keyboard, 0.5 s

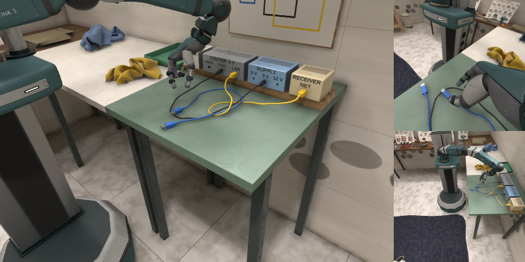R -71 332 743, -6 86 -50, -89 18 42, 17, tips 15 24 124, 15 69 125, 7 43 74. Base. Camera 417, -4 56 83, 100 7 0

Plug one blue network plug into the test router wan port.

> a13 f32 s2 i5 q8 j7 x1
